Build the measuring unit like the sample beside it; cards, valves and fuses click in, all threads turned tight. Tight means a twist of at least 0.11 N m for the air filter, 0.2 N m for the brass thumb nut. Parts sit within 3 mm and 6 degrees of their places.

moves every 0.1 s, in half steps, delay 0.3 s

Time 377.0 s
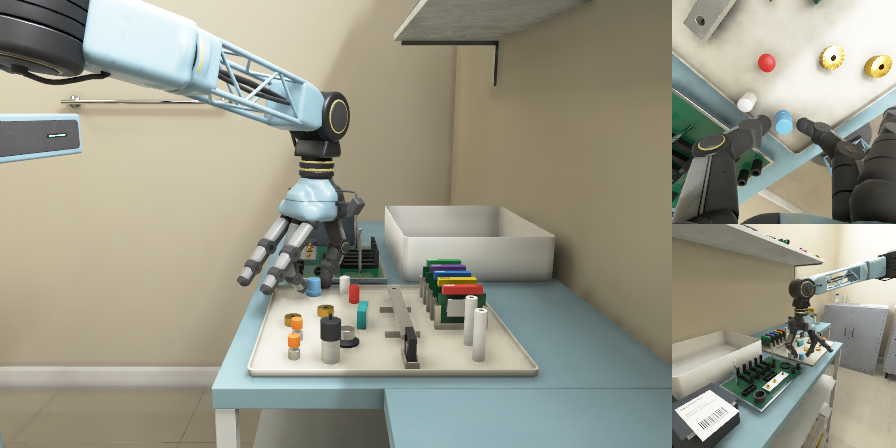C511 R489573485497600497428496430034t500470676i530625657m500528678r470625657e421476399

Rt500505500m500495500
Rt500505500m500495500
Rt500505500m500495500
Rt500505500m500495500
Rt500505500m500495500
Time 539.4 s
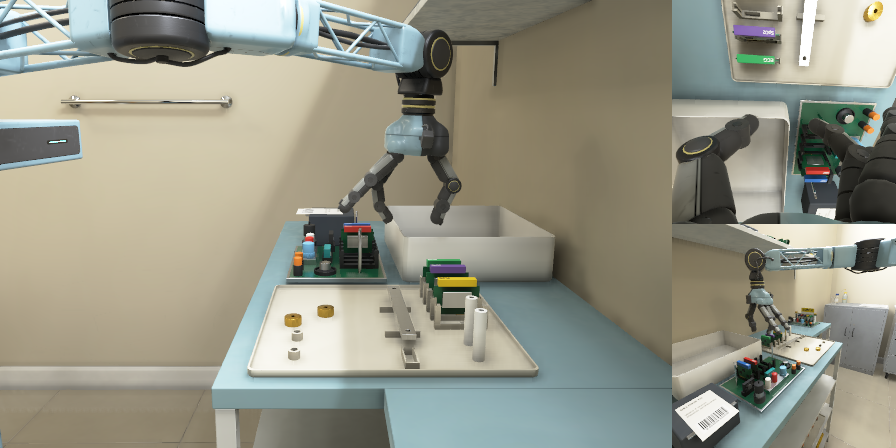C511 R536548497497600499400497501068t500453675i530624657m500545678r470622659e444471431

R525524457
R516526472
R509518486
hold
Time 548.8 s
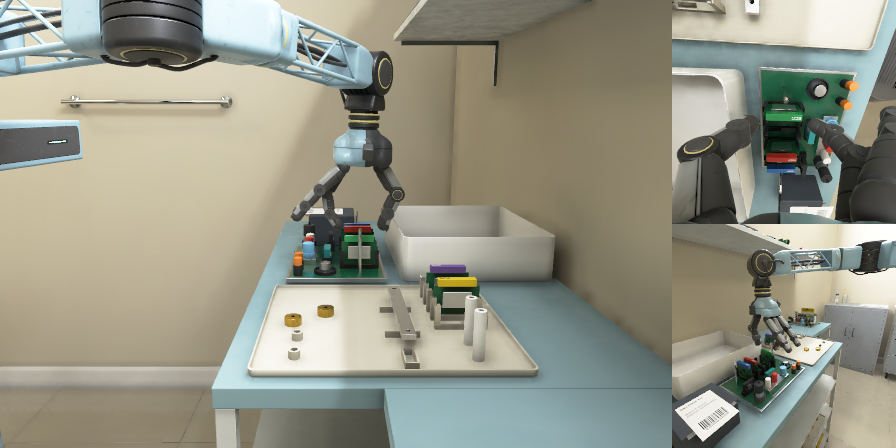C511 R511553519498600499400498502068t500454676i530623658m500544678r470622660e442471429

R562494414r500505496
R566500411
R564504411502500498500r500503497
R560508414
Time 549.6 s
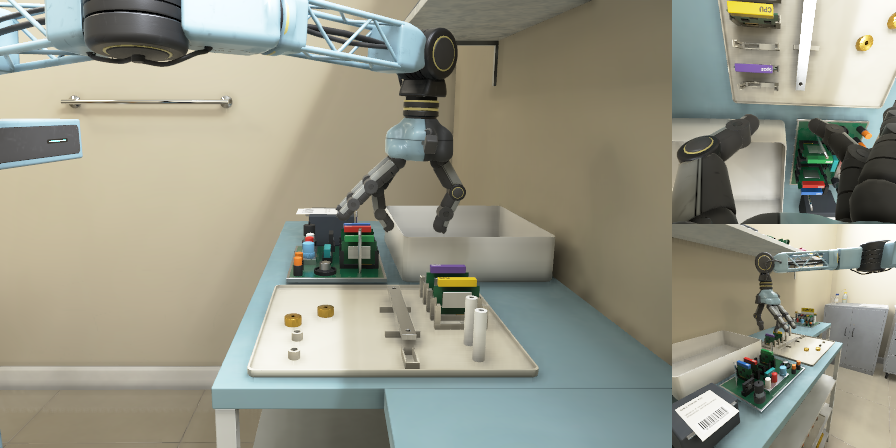C511 R534548487497600500400497501068t500454676i530625657m500544678r470625656e440471424

R520524473
R509516488
R503506497
hold
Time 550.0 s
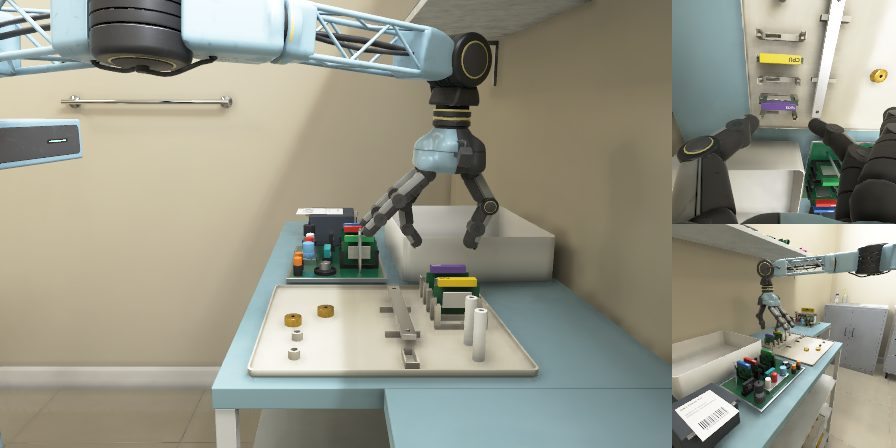C511 R544553473497600500400497501068t500454676i530625657m500544678r470625656e441476426

hold
hold
hold
hold
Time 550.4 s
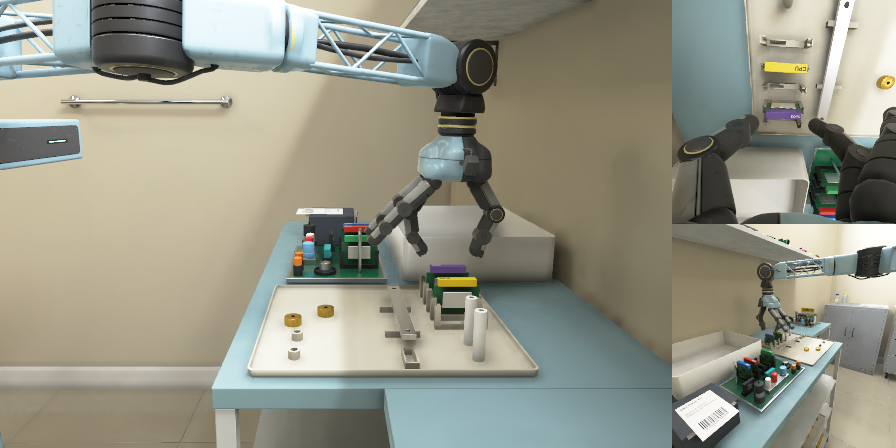C511 R545555472498600500400498501068t500454676i530625657m500544678r470625656e441476426

R500520500
R498538500
R498540500
R500526500
R500512500
hold
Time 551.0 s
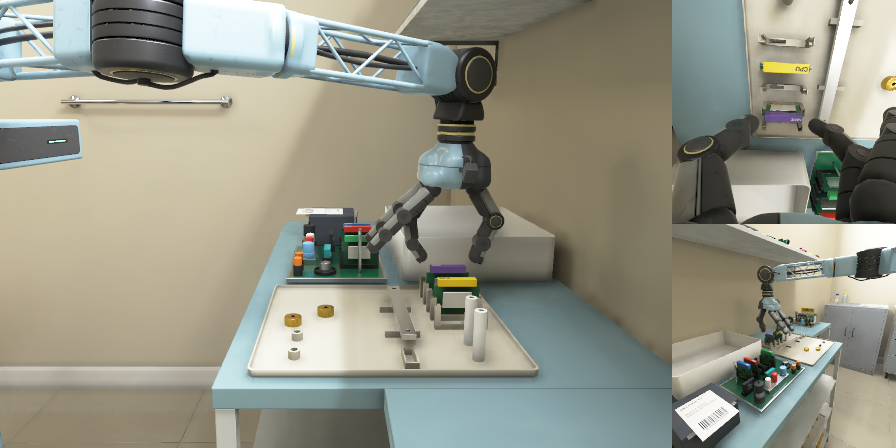C511 R545559472498600500400498501068t500454676i530625657m500544678r470625656e441478426

hold
hold
hold
Rt500503500m500497500
Rt500505500m500495500
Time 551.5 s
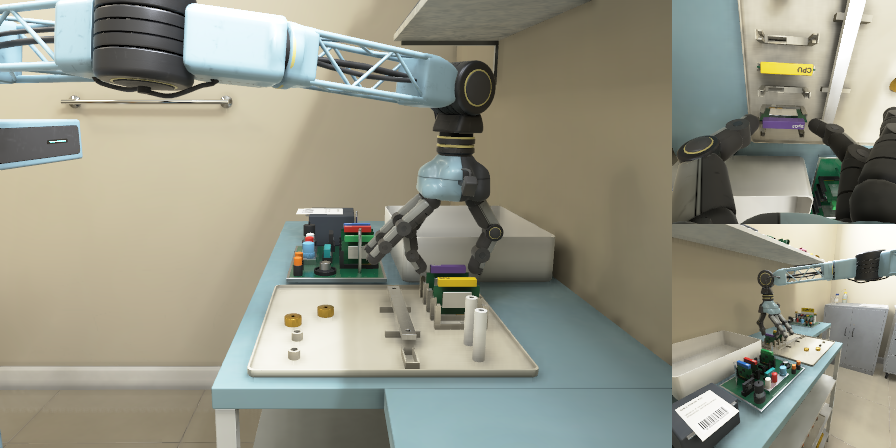C511 R545562472498600500400498501068t500454676i530625657m500544678r470625656e441480426

hold
Rt500505500m500495500
Rt500505500m500495500
Rt500505500m500495500
Rt500502500r500499501
Rt500505499i500496504m500492498r500495504
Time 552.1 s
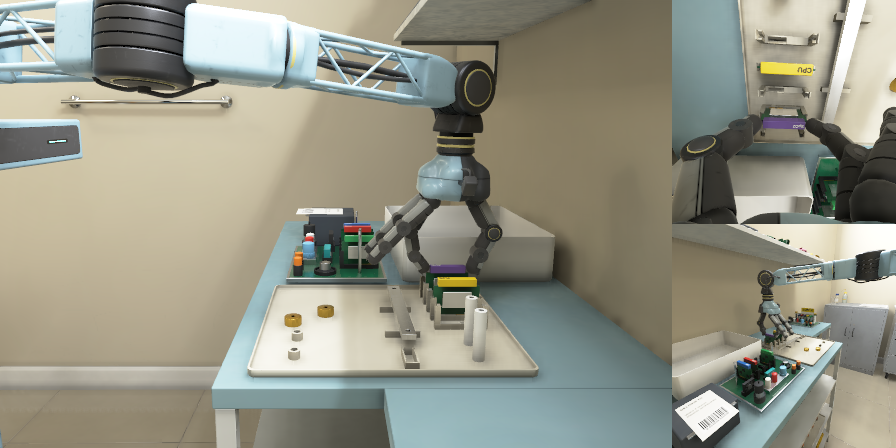C511 R545562472498600500400498501059t500458676i530625657m500540678r470625656e441480426

R500492500t500507499i500493506m500489498r500493506
R500478500t500508499i500493506m500488498r500493506
R500464500t500509499i500495504m500488498r500492506
R500462500t500510498i500494504m500487497r500492506
R497462503t500510498i500494504m500485497r500493505
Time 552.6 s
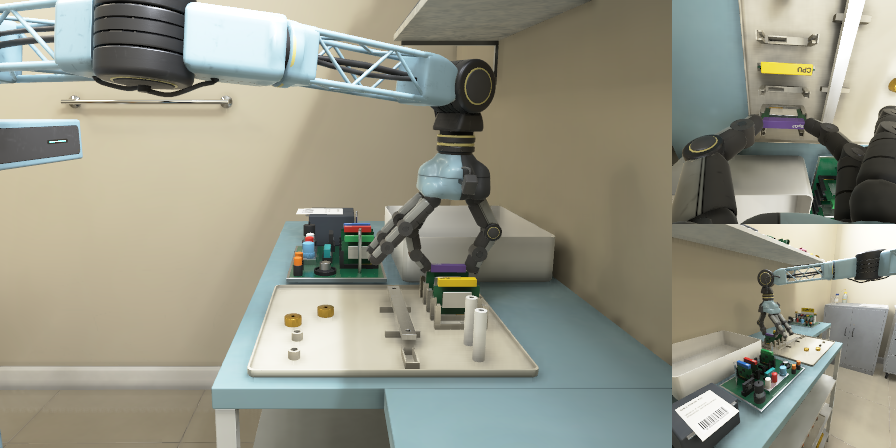C511 R545561472498600500400498501054t500460676i530620661m500537678r470620661e441480426

R491462506t500511497i500494504m500483496r500493505
R477464518t500512498i500492505m500482496r500494504
R461468534e487484480
R444468550t500513497i500493504m500480495r500496502e487484478
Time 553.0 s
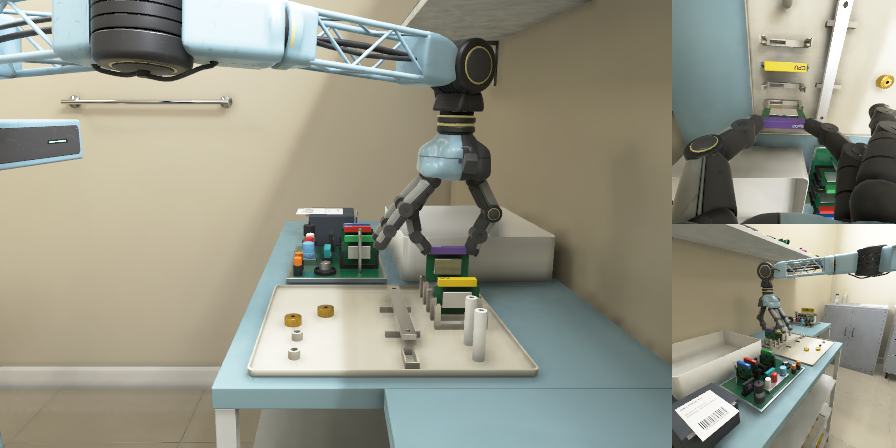C511 R544552473498600500400498501053t500461676i530612667m500537678r470610668e440474425

R431468565t500514497i500494503m500478495r500496502e485476479
R427468576t500515496i500494503m500477494r500496502e489474486
R429470582i500495503m500476493r500495503e495480495
R435474585t500516496i500496502m500475493r500494503e501482506
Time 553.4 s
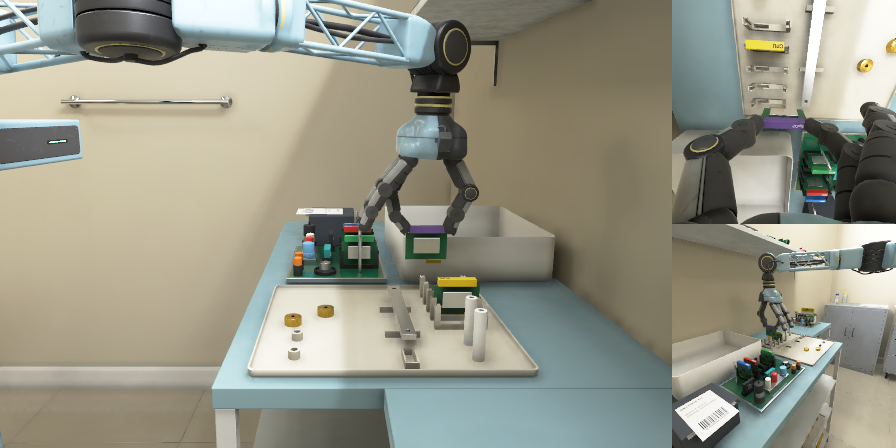C511 R535546481499600499400499501053t500461676i530604671m500537678r470605671e438471422

R442478585i500496502e507486515
R450482587
R459484589500500502500i500497501r500497501
R467490590
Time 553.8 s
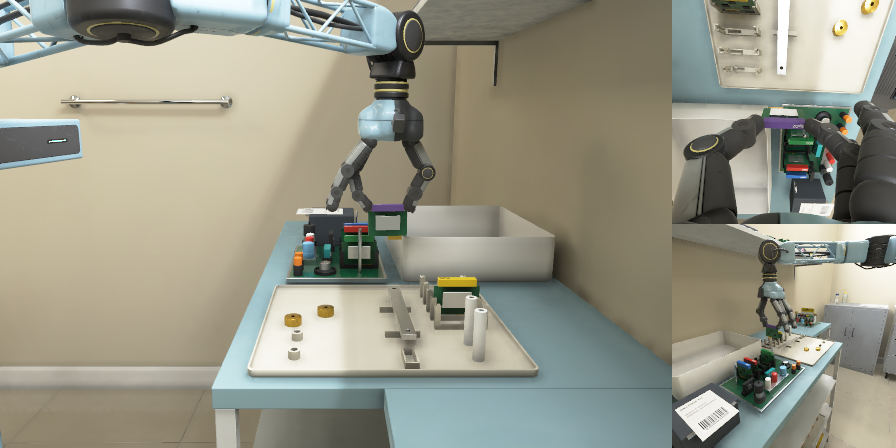C511 R520540498499600499400499502052t500461676i530598674m500537678r470599675e437466420

R474498590e528502549
R483510586e528510551
R493522577e529514555
R498536562e522518544
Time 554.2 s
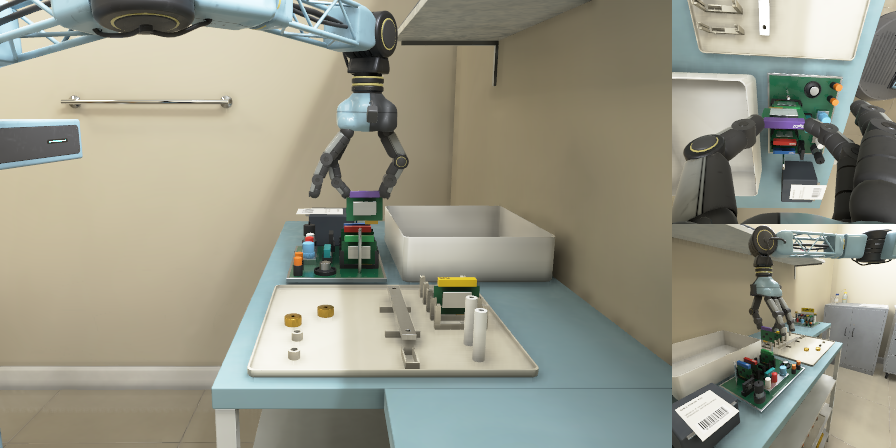C511 R512537518499600499400499502052t500461676i530595676m500537678r470595676e440463427

R499550541e517528531
R501552520e509530514
R499546506e505530505
R500532500
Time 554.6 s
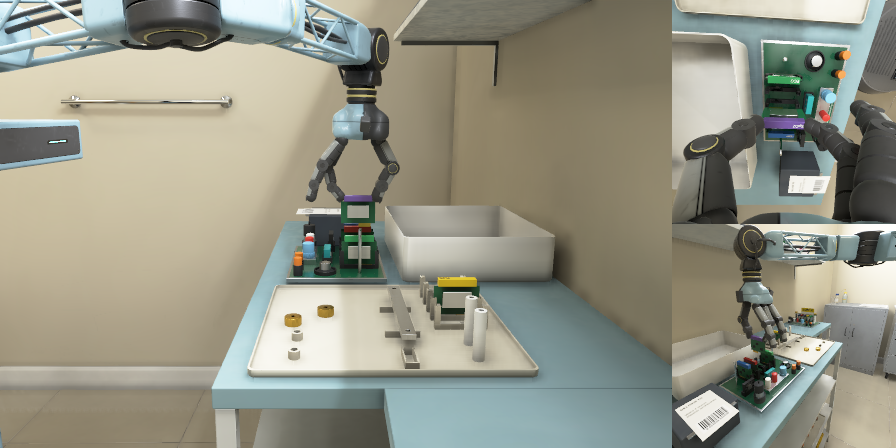C511 R510543533498600499400498502052t500461676i530595676m500537678r470595676e446465438

R500516500
hold
hold
hold
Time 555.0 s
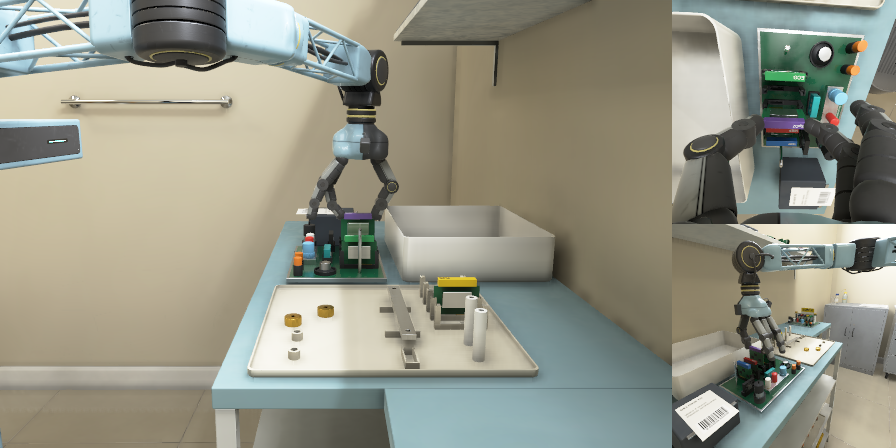C511 R511552535498600499400498502052t500461676i530595676m500537678r470595676e448471440

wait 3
R500500500498500500500
R500504500
R500506500
R500510500
R500516500
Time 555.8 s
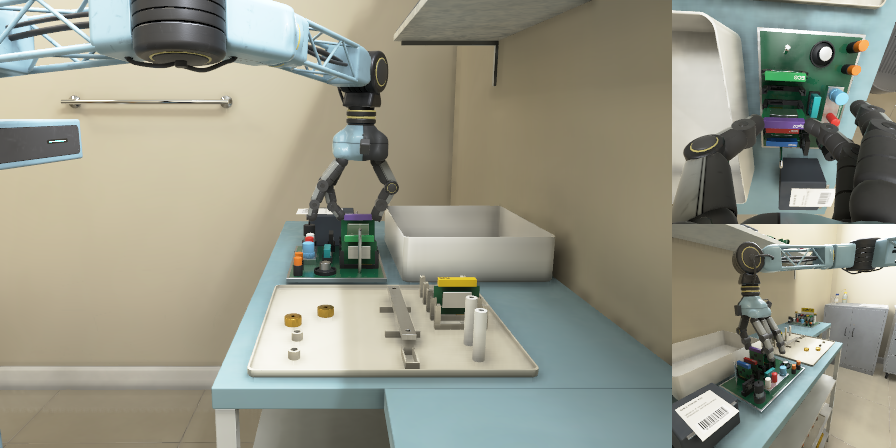C511 R511552535498600499400498501052t500461676i530595676m500537678r470595676e448471440

R500524500
R500526500
R500524500
R500516500
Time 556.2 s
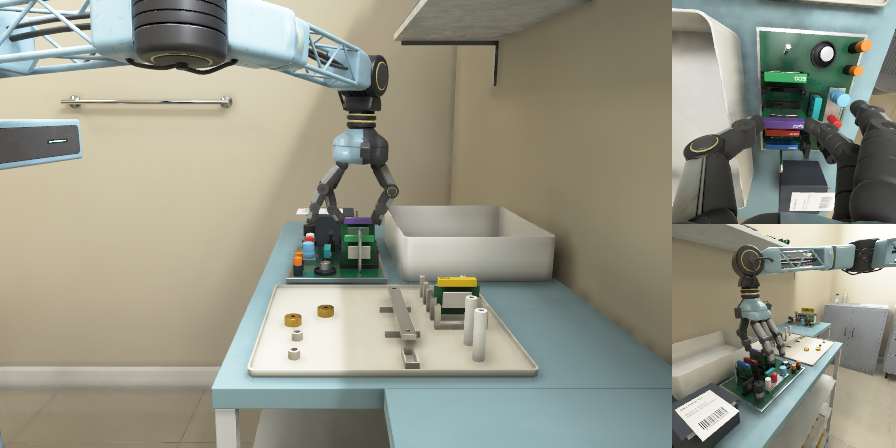C511 R511555535498600499400498501052t500461676i530595676m500537678r470595676e448473441

R500508500
hold
hold
R500508500t500520495i500501500m500469491r500501500
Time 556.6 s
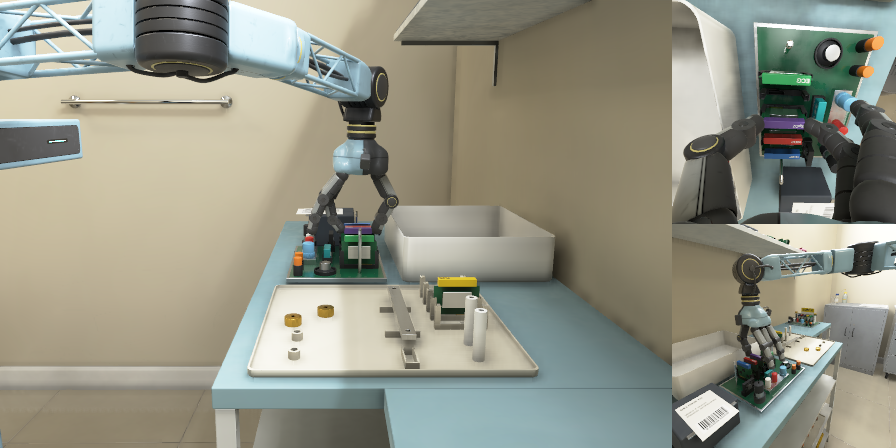C511 R511560535498600499400498501052t500461676i530595676m500537678r470595676e448475441

R500516500t500530490i500502499m500455482r500502499
R500520500t500532489i500501500m500451479r500501500
R500526500t500532489m500450478r500499500
R500526498t500532489i500499501m500451479
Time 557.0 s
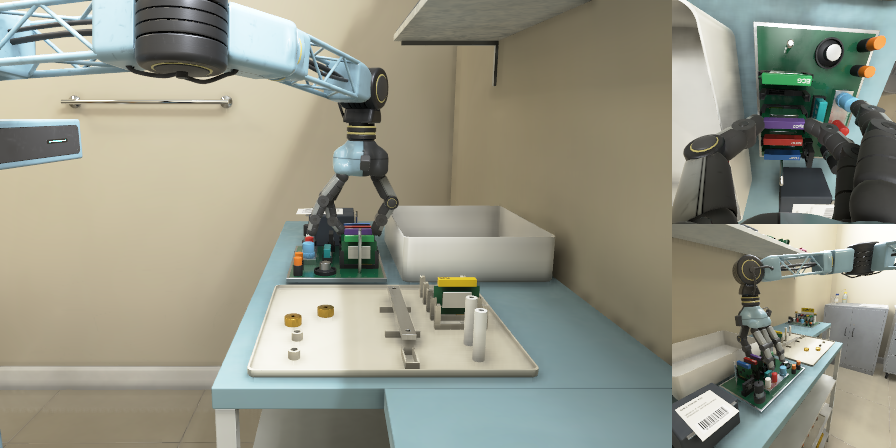C511 R511560535498600499400498501052t500462676i530596676m500537678r470596676e448475441

hold
R500514498
R500504498
R498500500
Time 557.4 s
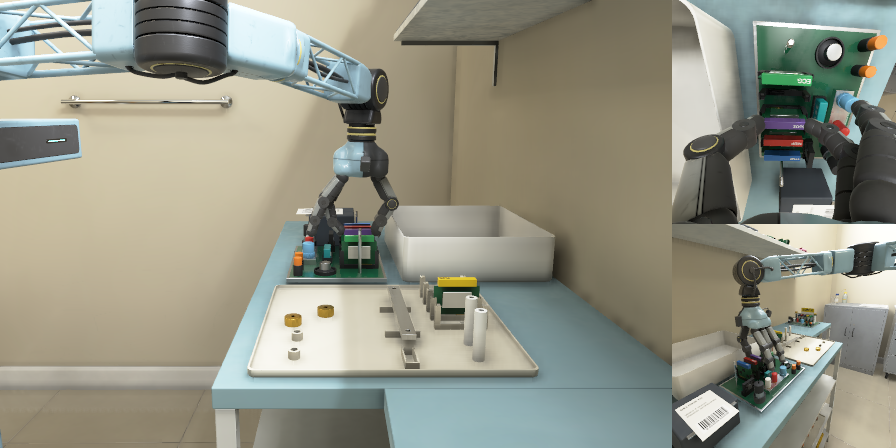C511 R511560535498600499400498502051t500463675i530596676m500537677r470595676e448475441

R498496500
R498494500
Re500504498
hold
hold
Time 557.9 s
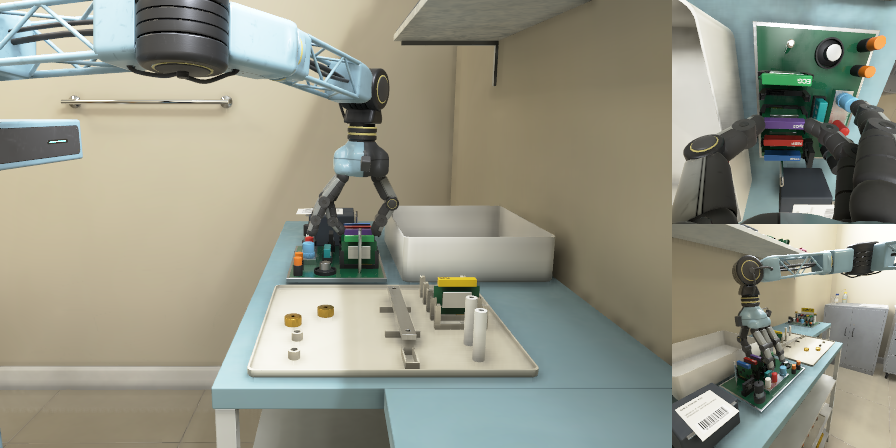C511 R511560535497600499400497502051t500463675i530595676m500537677r470595676e448475441

R500496500t500525493i500499500m500462487
R500498500500498498500t500509498i500499500m500486497
Rt500499500i500501500m500500501
R500500500500498500500i500501500m500501500
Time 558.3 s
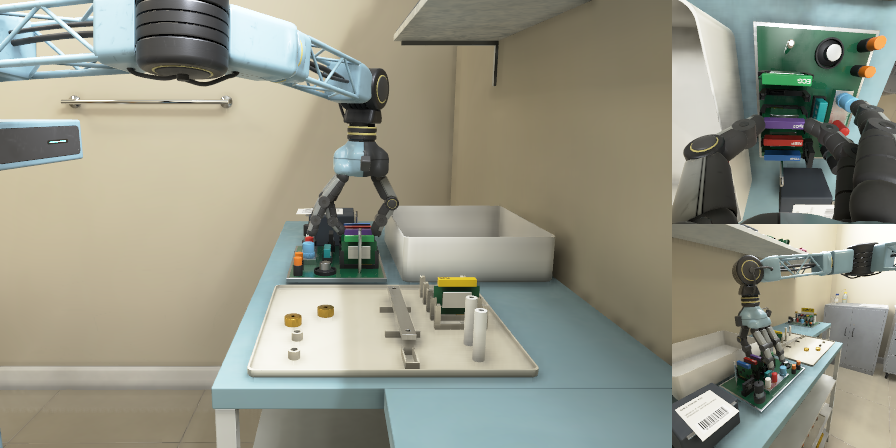C511 R511560535498600499400498501051t500463675i530595676m500537677r470595676e448475441

hold
Rt500499500
R498498498500502500500t500497500m500501500
R500496498t500493500i500509495m500506500r500510495
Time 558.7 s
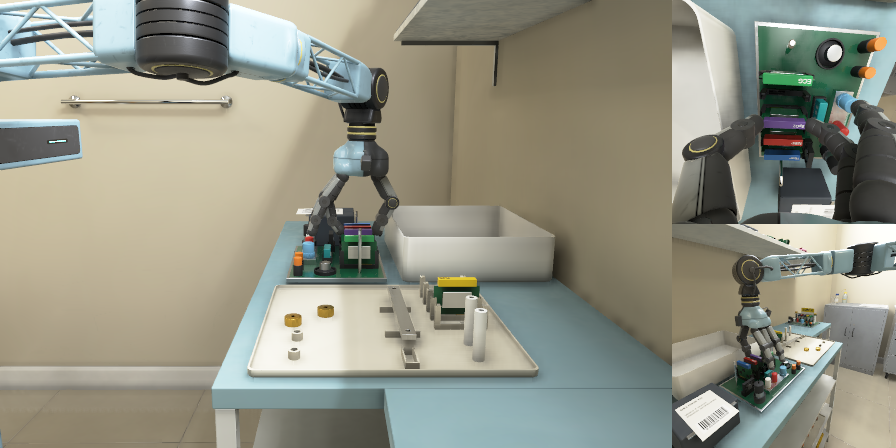C511 R511560535498600499400498500056t500460675i530596676m500539678r470595676e448475441

R500492500500502500500t500492500i500517490r500519489
R500486500t500495500i500522486m500504500r500520488
R500476500t500498500i500518488m500501500r500517489
R502466498i500512491r500512492
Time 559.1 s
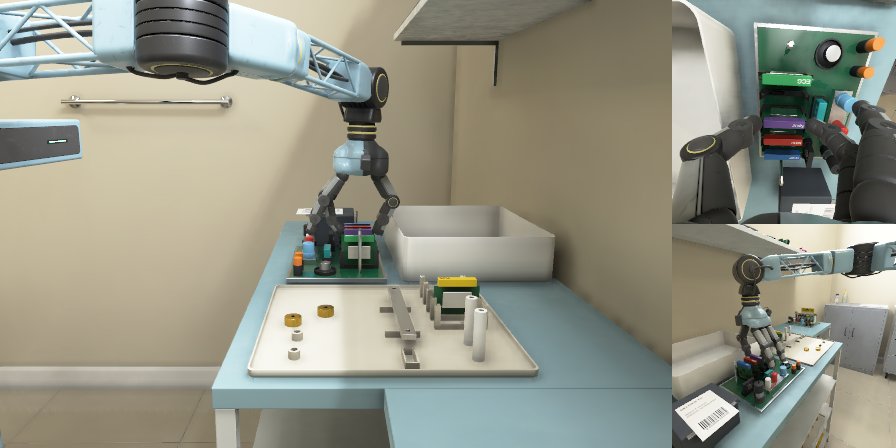C511 R511559535498600499400498502065t500455675i530604672m500543678r470604671e448475441

R504462489i500506495r500507494
R509462475i500503497r500503497
R518468455i500504496r500503497
R528474434e484494465
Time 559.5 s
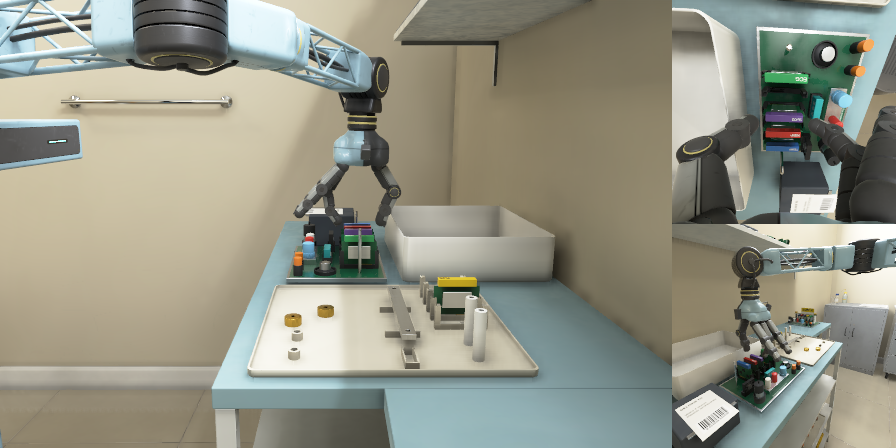C511 R511554534498600499400498502068t500453675i530622660m500544678r470623659e448472441

R536480418
R539486409i500505496r500505496
R542490404
R541494402i500502498r500503497e478504460
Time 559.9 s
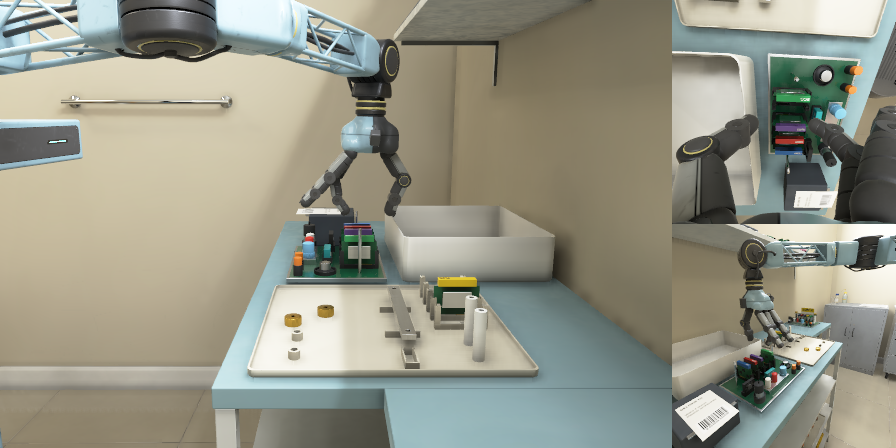C511 R516547521498600499400498502068t500453675i530622660m500544678r470621660e444469433

R541498402
R542502404500500500500
R540502405
R540504405
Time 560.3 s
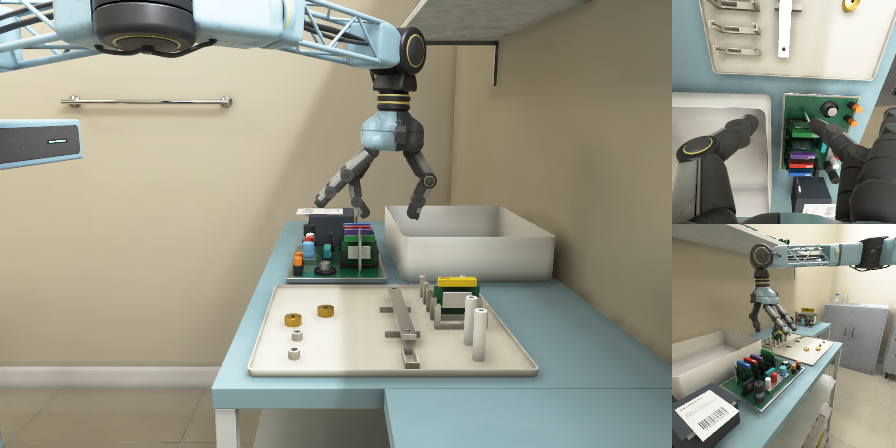C511 R524545502497600499400497502068t500453675i530625657m500544678r470625657e441468427

R540508405500500498500
R540512405e490514482
R539514409e493520487
R535516418
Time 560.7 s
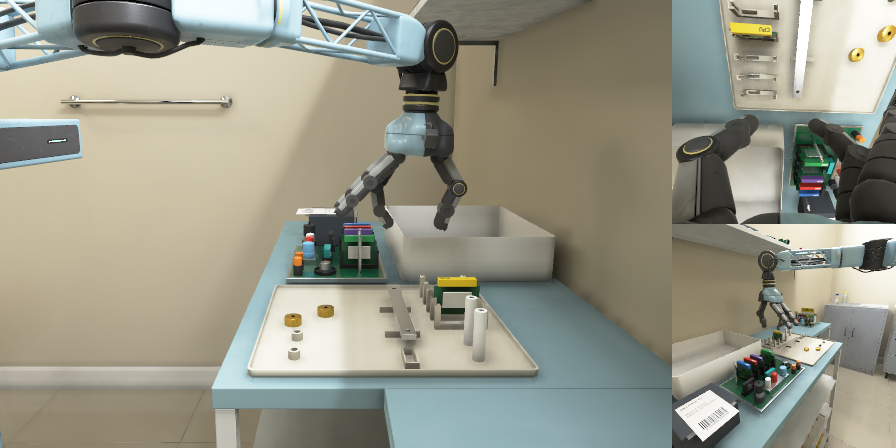C511 R534546479497600499400497501068t500453675i530625657m500544678r470625656e437469420

R531518429
R525520441
R519524457500500498500
R512526473
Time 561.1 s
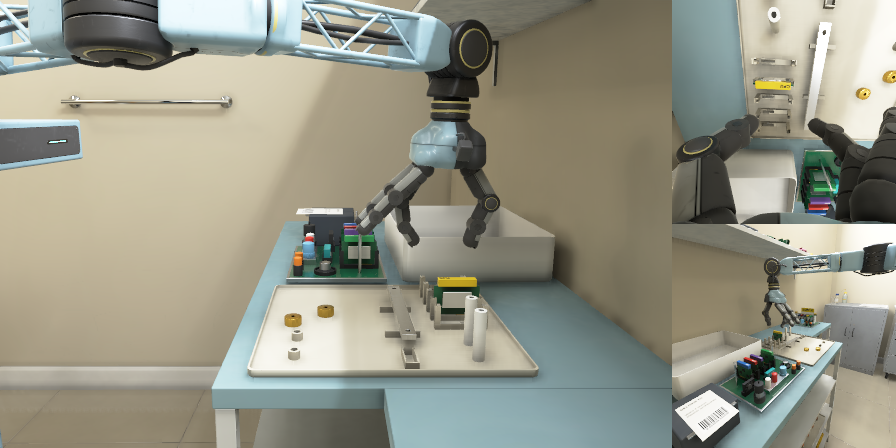C511 R541549463497600500400497501068t500453675i530625657m500544678r470625656e436473419

R505516487
hold
R500498500
hold
